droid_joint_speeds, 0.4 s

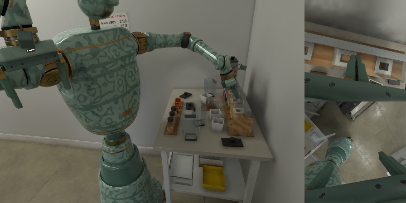R joints -40 99 89 132 -121 157 172, 250 -341 456, 0 0 -100, 0 -100 0, 110. L joints 84 69 -98 94 80 -66 77, 526 463 154, 39 17 -90, 39 -92 0, 3. Torso joints 388. Base. Camera 730 -490 610, -58 68 -45, 79 61 -10

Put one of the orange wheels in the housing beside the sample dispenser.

[0.00, 0.00, 0.00, 0.00, 0.00, 0.00, 0.00, 0.00, 0.02, 0.03, 0.01, 0.06, 0.02, -0.05, 0.03, 0.88, 0.000, 0.000, 0.000, 0.000]
